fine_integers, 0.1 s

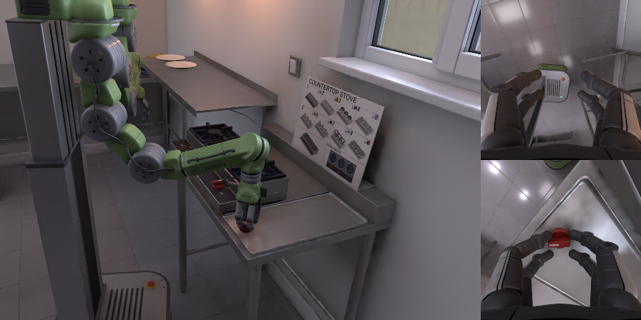R 488 -269 32, 0 0 -100, 45 89 0, 25, tips 18 -21 146, 18 20 147, -18 21 146, -18 -21 146. L 90 453 121, 0 0 -100, 100 6 0, 60, tips 18 38 147, 18 -38 146, -18 -38 146, -18 38 146. Base. Camera 279 -1262 728, 16 89 -43, 99 -15 5
48834,-26913,3169,7269,30536,-30,2515,1814,-2071,14647,1842,2043,14674,-1842,2077,14649,-1842,-2086,14636,9040,45339,12079,21556,22851,-18,5957,1842,3776,14678,1842,-3781,14635,-1842,-3780,14635,-1842,3781,14634,0,0,0

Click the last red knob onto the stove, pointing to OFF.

48843,-26965,4121,7196,30519,-67,2612,1814,-2213,14686,1842,2210,14679,-1842,2234,14647,-1842,-2246,14633,9017,45342,12077,21559,22854,-22,6003,1842,3756,14697,1842,-3851,14708,-1842,-3851,14708,-1842,3852,14707,19,5,-2
